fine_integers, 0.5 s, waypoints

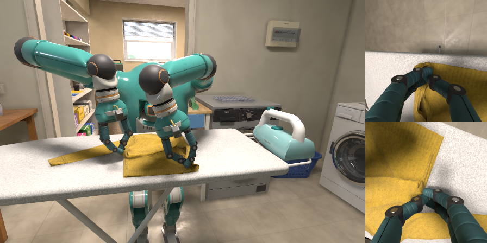R 521 -149 916, 0 13 -99, 41 -90 -12, 0, tips 0 -3 144, 12 2 146, -12 5 147. L 622 34 907, 3 36 -93, -6 -93 -36, 0, tips 0 3 145, 12 4 144, -12 -7 147. Camera 1115 -94 1165, -94 22 -28, 22 98 2
52083,-14886,91572,-29427,-6384,-388,0,0,-299,14407,1152,210,14602,-1151,497,14679,62168,3408,90694,-27668,897,-209,0,0,302,14512,1151,394,14386,-1152,-685,14709

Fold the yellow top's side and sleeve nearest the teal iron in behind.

51658,-15249,91596,-29460,-6261,-391,0,0,2010,12902,1151,-1726,13442,-1152,-1812,13374,62208,3085,90641,-27625,1469,-9,0,0,-2266,12815,1152,1832,13533,-1151,1554,13513
